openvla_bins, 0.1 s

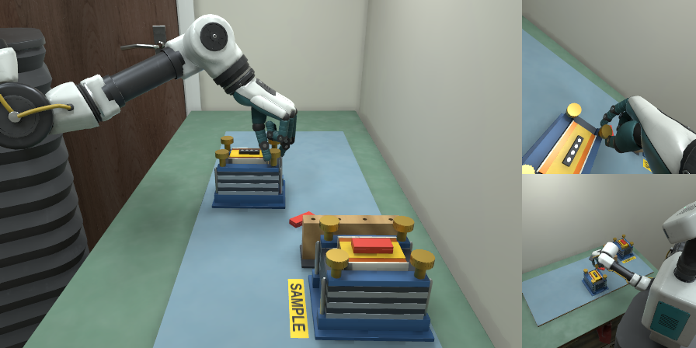R 24 -41 761, 2 91 41, 100 0 -4, 2, tips 3 35 125, 26 59 126, 7 44 69, -10 42 62, -21 41 56. Base. Camera 398, -1 -91 -41

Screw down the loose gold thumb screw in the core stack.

128 128 128 128 128 128 0 128 128 128 127 128 127 128 128 128 128 128 128 128 128 128 128 128 128
